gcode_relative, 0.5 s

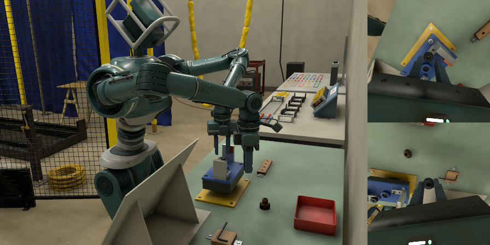R 514 -170 1009, 0 -1 -100, 39 -92 1, 26. L 358 41 966, 0 0 -100, 89 46 0, 31. Base. Camera 755 -1127 1434, -41 87 -27, 91 42 -3

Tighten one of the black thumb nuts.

T1 G91 G1 X-86.2 Y99.4 Z-4.4 A0.4 B0.3 C25.6 S0.2
T2 G91 G1 X-0.4 Y92.3 Z40.8 A-0.1 B-0.1 C12.5 S72.1
